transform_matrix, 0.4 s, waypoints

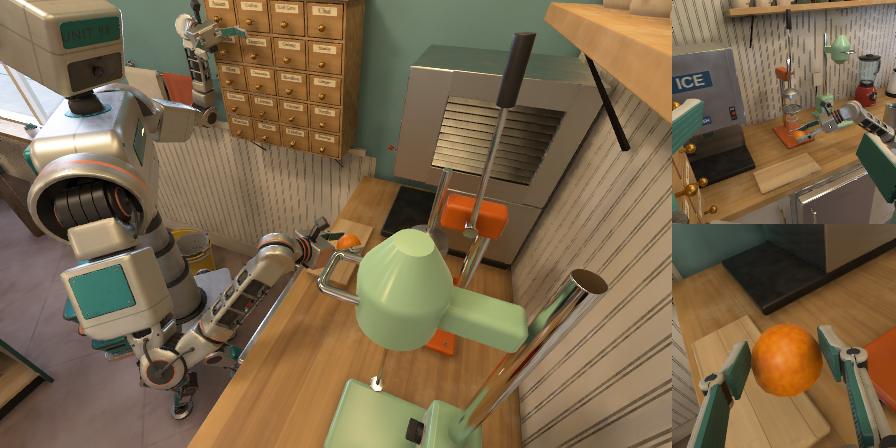R 603 -375 149, 85 31 -43, 34 -94 0, 68. L 424 226 564, 35 -93 -7, -90 -32 -29, 144. Camera 307 -945 752, 31 70 -64, 92 -39 2
right matrix: 0.401 0.342 0.850 0.603 0.143 -0.940 0.310 -0.375 0.905 -0.003 -0.425 0.149; gripper: 0.068
left matrix: -0.250 -0.902 0.353 0.424 -0.165 -0.319 -0.933 0.226 0.954 -0.292 -0.069 0.564; gripper: 0.144

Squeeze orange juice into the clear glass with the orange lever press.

right matrix: 0.420 0.080 0.904 0.581 0.032 -0.997 0.074 -0.484 0.907 -0.002 -0.421 0.201; gripper: 0.059
left matrix: -0.250 -0.901 0.353 0.424 -0.166 -0.320 -0.933 0.226 0.954 -0.292 -0.070 0.564
